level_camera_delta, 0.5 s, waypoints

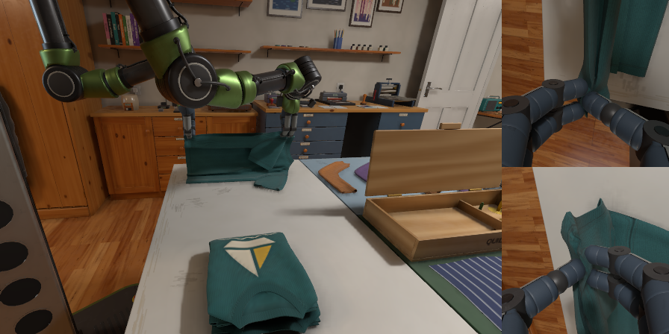R 126 210 859, -4 96 26, 17 27 -95, 0, tips 0 -8 142, 12 8 144, -12 7 144. L -198 211 799, -5 96 26, 17 27 -95, 0, tips 0 6 142, 12 -7 144, -12 -7 144. Base. Camera 362, 1 37 93, 100 -3 0

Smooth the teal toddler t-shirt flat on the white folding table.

R505527469512500502500t500517490i500486493m500488494 L505527470510500502500t500483491i500515493m500514493
